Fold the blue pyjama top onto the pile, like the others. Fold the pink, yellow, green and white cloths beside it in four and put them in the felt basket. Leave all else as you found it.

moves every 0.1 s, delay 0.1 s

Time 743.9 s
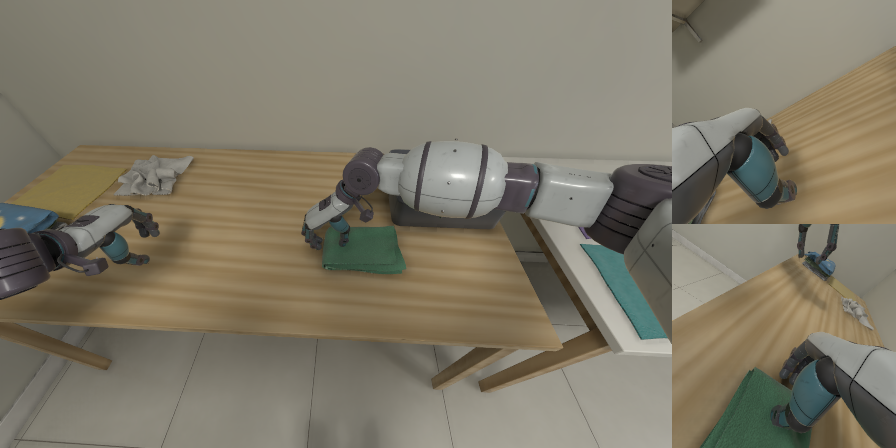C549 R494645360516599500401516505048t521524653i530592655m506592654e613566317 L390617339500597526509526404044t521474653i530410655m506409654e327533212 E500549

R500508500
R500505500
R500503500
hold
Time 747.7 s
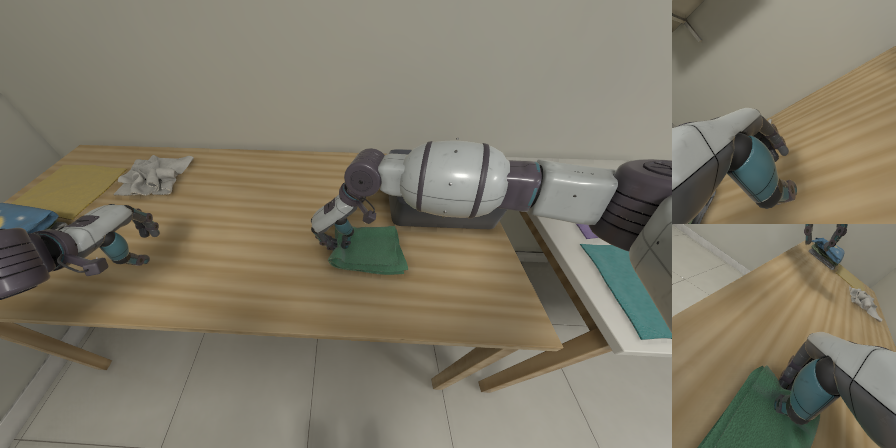C549 R500645360522597499403522506008t520539653i528567654m506568654e613564318 L390617339500597526509526404044t521474653i530410655m506409654e327533211 E500549

R509482499500500505500
R510482499500500505500
R510483499500500505500m501490496
R510483499500500504500
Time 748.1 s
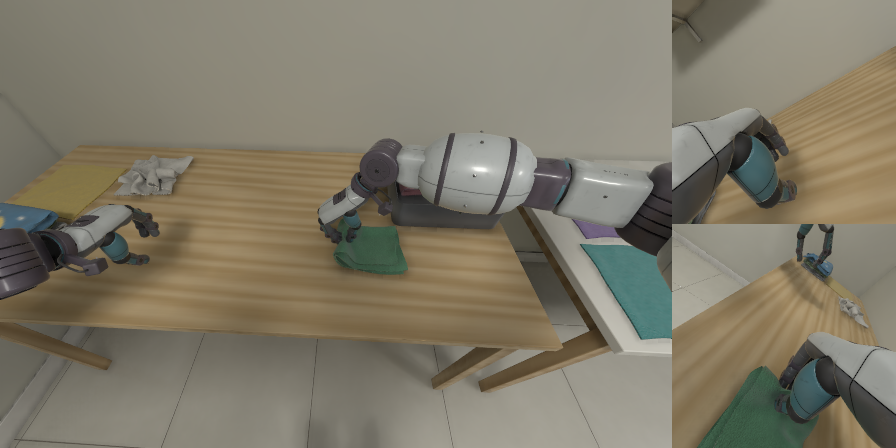C549 R503637359515599500401515506008t520540653i528567654m505568654e620563314 L390617339500597526509526404044t521474653i530410655m506409654e327533211 E500549

R510483500500500503500i501481492
R510482500500500503500i501480492e511492493
R510482499500500503500m501489495e511490493
R510483499
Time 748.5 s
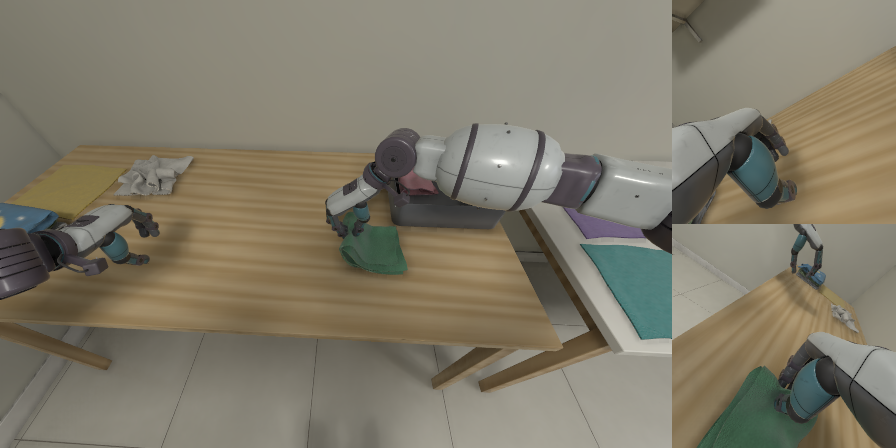C549 R507630359510599500401510506008t521540653i530567655m506568655e626560310 L390617339500597526509526404044t521474653i530410655m506409654e327533211 E500549

R510483500500500502500t503530489
R511483500500500503500
R511483499
R511483499499500502500
